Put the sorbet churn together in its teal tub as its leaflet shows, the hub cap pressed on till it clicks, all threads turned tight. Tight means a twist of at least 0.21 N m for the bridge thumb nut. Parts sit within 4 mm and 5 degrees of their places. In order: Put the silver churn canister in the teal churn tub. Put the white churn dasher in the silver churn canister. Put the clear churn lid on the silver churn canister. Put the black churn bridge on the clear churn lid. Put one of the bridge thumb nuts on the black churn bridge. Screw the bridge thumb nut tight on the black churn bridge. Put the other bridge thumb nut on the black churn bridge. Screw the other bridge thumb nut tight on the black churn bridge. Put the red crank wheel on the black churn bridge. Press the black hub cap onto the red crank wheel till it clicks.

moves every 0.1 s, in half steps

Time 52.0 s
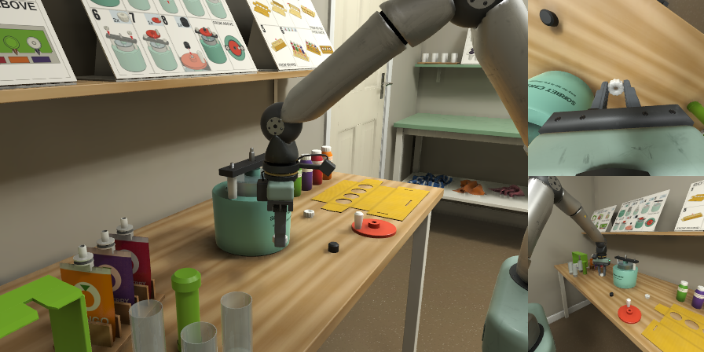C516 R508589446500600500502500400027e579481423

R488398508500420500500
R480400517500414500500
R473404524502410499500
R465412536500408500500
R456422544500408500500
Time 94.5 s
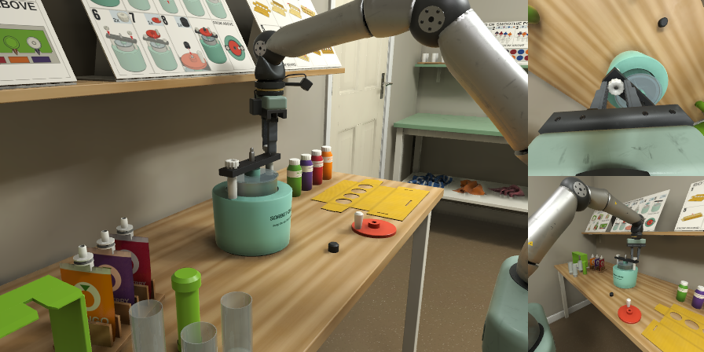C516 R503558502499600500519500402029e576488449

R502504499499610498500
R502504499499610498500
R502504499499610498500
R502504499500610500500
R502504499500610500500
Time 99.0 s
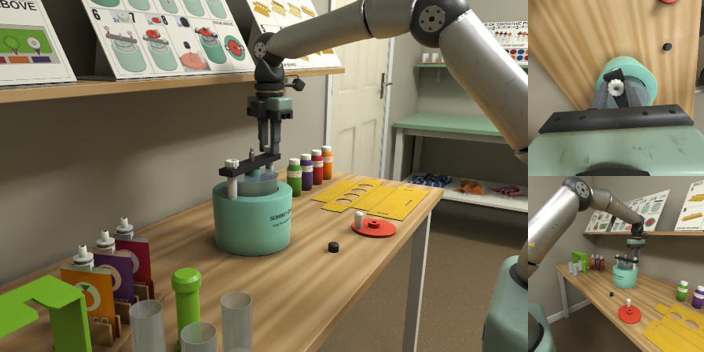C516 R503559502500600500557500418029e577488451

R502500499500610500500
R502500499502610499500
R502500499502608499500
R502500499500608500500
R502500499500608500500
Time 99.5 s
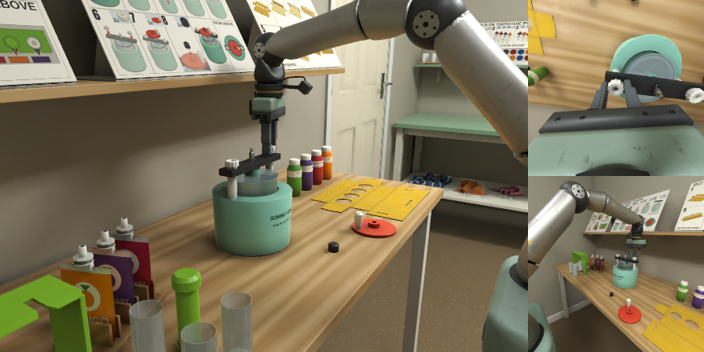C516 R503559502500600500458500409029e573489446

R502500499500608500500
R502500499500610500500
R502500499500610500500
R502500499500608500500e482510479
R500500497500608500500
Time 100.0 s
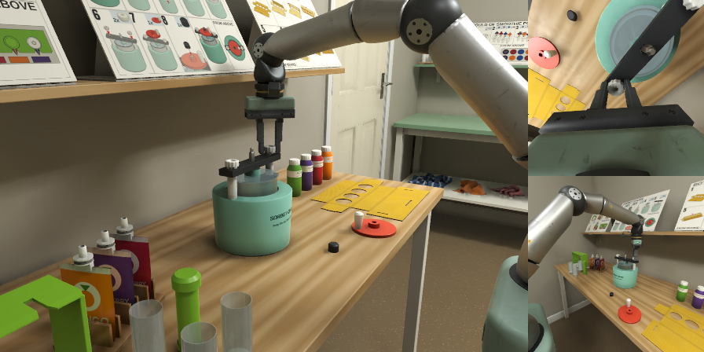C516 R503559503500600500402500481029e569491441

R500500497500608500500
R500500497500608500500
R500500497500608500500
R500500497500602500500
R499500498500562500500
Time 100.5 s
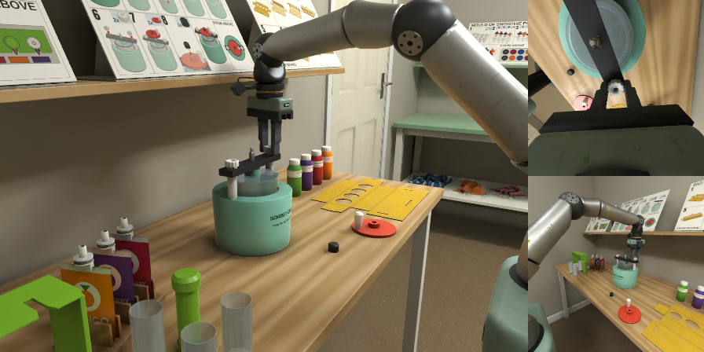C516 R504559502500600500440500580029e565494436

R499500498500520500500
hold
hold
R499500498500454500510e504496502
R499500498500408500509
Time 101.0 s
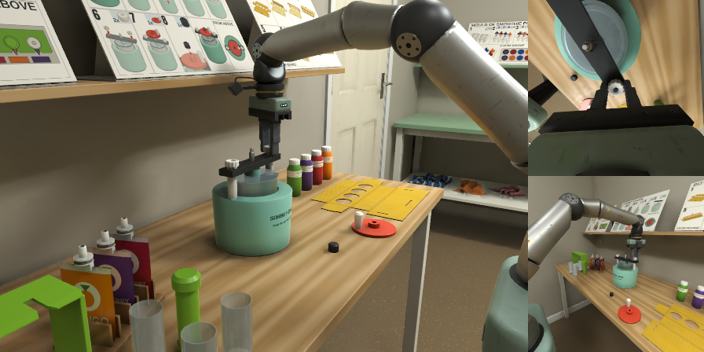C516 R504559502500600500444500583029e565494436

R500500500500392500500
R501500502500390500500
R500500500500390500500
R500500500500392500500
R501498502500392500500e513494515
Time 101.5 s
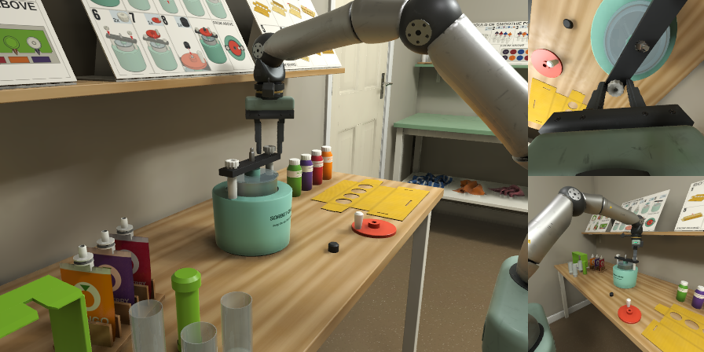C516 R503560502500600500401500484038e570490441

R500500500499392498500
R499500498499392498500
R500498500500392500500
R500498500500390500500
R500500500500392500500
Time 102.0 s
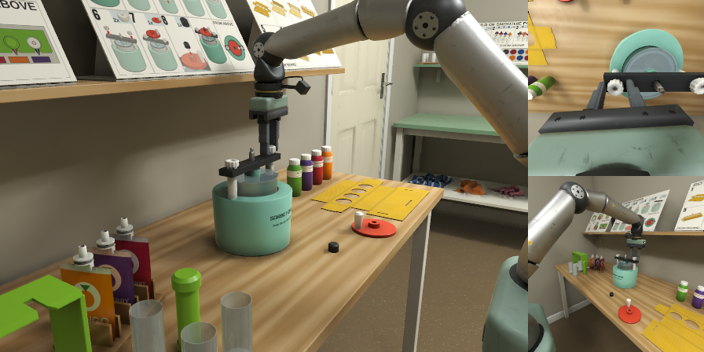C516 R503559502500600500464500407038e573489446

R500502500500392500500
R502500499500392500500
R500500500500392500500e509496513
R501500502500392500500
R500500500500392500500
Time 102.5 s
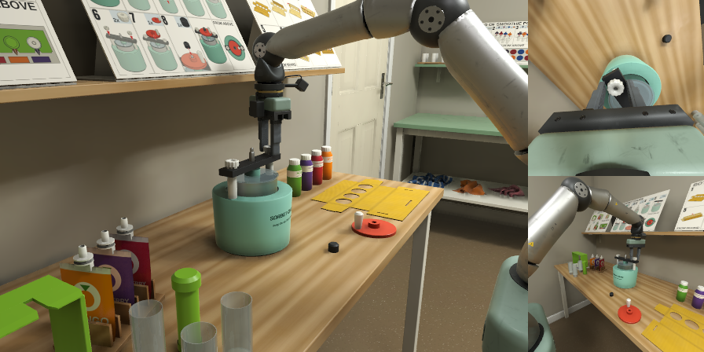C516 R503559502500600500562500422038e577488451

R501500502500392500500
R500500500500392500500
R500500500500398500500
R500500500500436500500
R500500500500486500480
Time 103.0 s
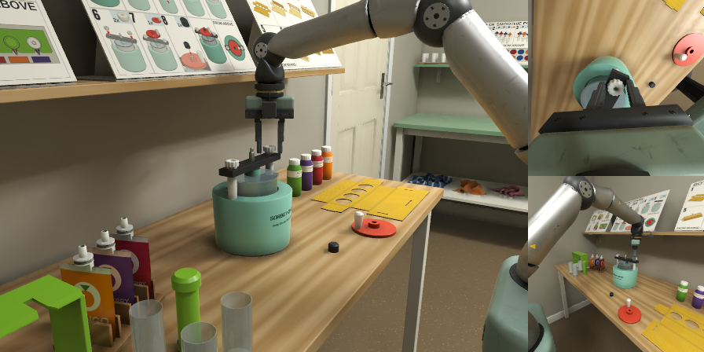C516 R504559502500600500600500500038e580488455

R500500500500544500500
R500500500500588500500
R500500500500606500500e486500478
R500500500500610500500
R500500500500610500500
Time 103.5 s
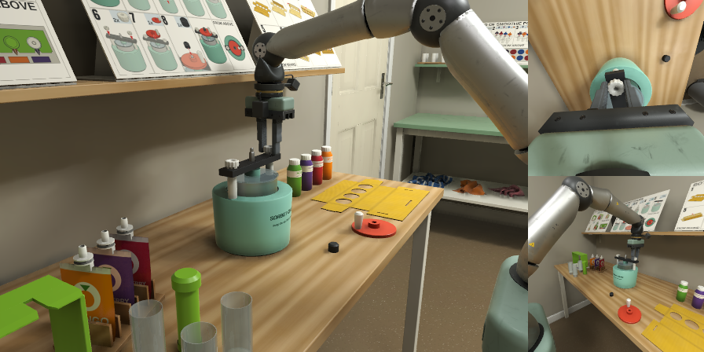C516 R503559502500600500573500431028e577488452

R500500500500608500500
R502500499500608500500
R502500499500608500500
R502500499500610500500
R502500499500610500500e483506477
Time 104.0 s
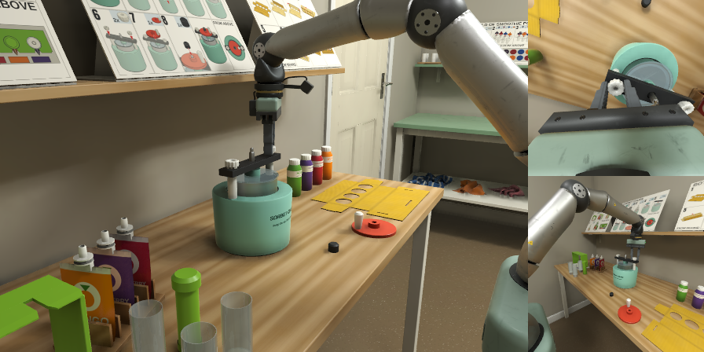C516 R503559502500600500477500403028e574488447

R502500499500608500500
R502500499500608500500
R502500499500608500500
R502500499500608500500
R500500497500608500500
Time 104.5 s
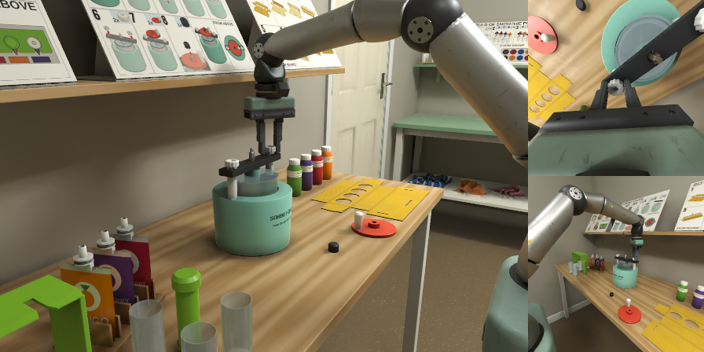C516 R503559503500600500404500470028e570490442

R500500497500610500500
R500500497500608500500
R500500497500608500500e482514479
R500500497500608500500
R500500497500602500500
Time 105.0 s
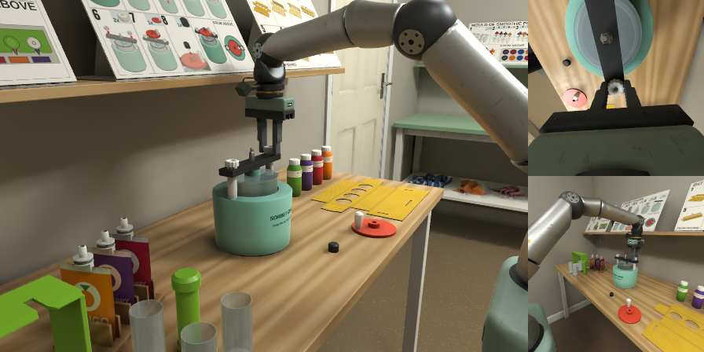C516 R504560503500600500426500567028e566493437

R499500498500564500500
hold
hold
hold
R499500498500454500510
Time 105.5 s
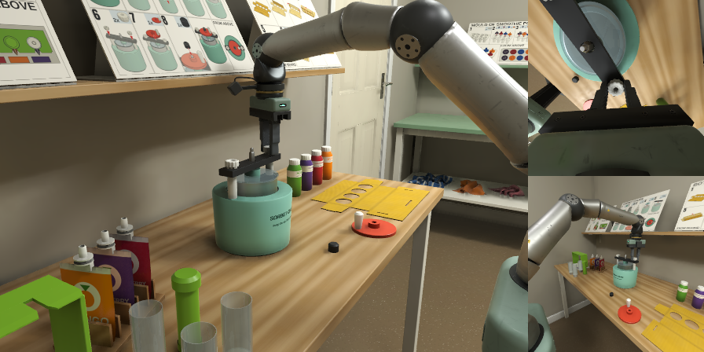C516 R504560502500600500448500585028e564494436

R499500498500406500500
R499500498500390500500
R501498502500390500500e515488514
R500500500498392501500
R500500500500392500500
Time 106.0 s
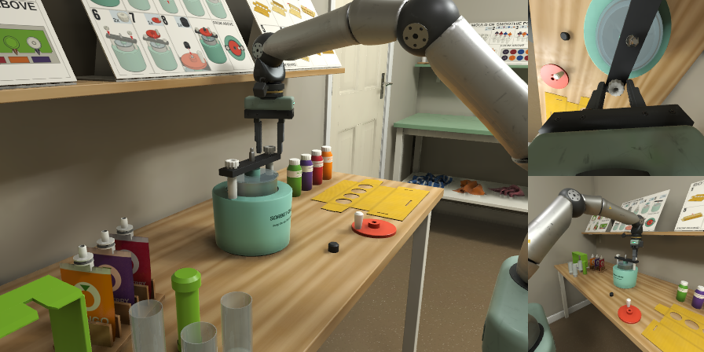C516 R503560502500600500400500505038e569491440

R501498502500392500500
R500500500500392500500
R500500500500392500500
R500500500500390500500
R500500500500392500500
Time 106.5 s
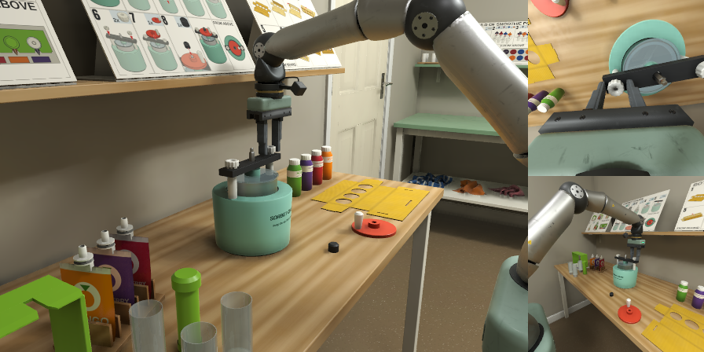C516 R504559502500600500446500416038e573489446

R500500500500392500500e508498512
R499498498500392500500
R499500498500392500500
R501500502500392500500
R500500500500390500500
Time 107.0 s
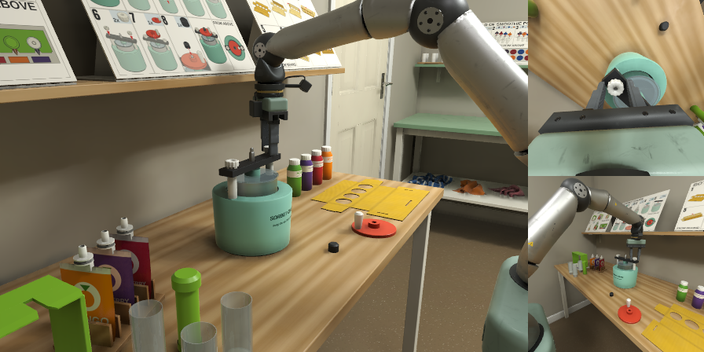C516 R504559502500600500535500406038e576488450

R500500500500390500500
R500500500500392500500
R500500500500392500500
R500500500500400500500
R500500500500438500500
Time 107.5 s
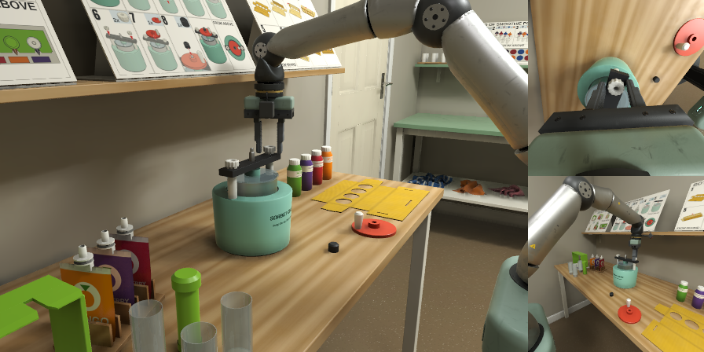C516 R504559502500600500600500491038e580488455

R500500500500486500480
R500500500500544500500
R500500500500588500500
R500500500500606500500e486500478
R500500500500610500500
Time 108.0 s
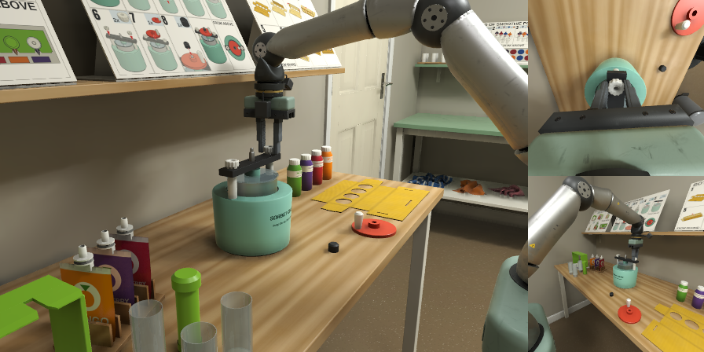C516 R503559502500600500585500448028e578488453

R500500500500610500500
R500500500500608500500
R502500499500608500500
R502500499500608500500
R502500499500608500500
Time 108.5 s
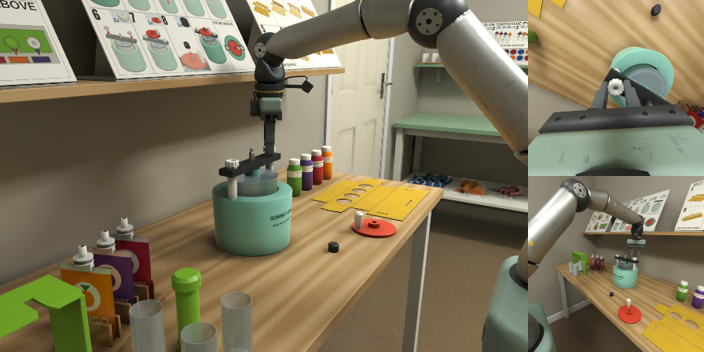C516 R503559502499600500498500400028e575488448

R502500499499608498500
R502500499499608498500e482508479
R502500499500610500500
R502500499500610500500
R502500499500608500500
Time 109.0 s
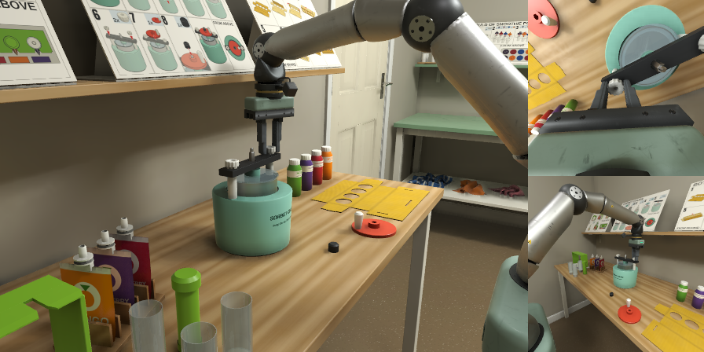C516 R503559503500600500412500452028e571490443

R500500497499608498500
R500500497500608500500
R500500497500608500500
R500500497500608500500e480514480
R500500497500608500500
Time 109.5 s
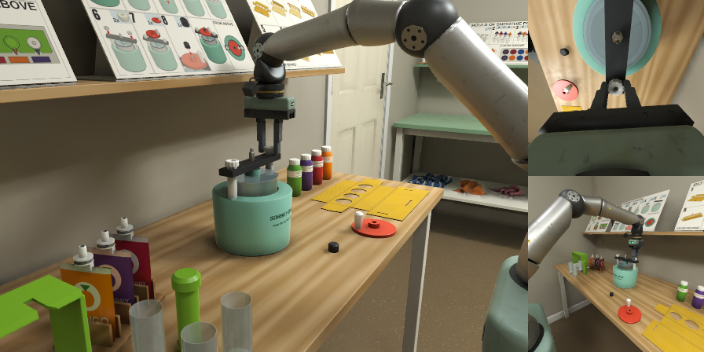C516 R504559503500600500414500551028e567493438

R500500497500602500500
R499500498500562500500
R499500498500520500500
hold
hold
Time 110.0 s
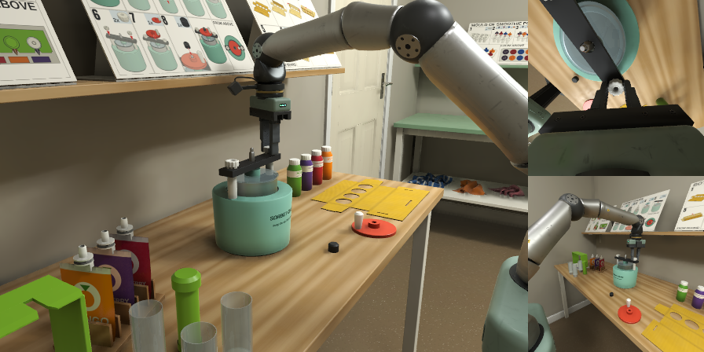C516 R504559503500600500448500585028e565494436

R499500498500454500510
R499500498500406500500
R502500499500390500500
R502500499498390501500
R500500500499390498500e513492515
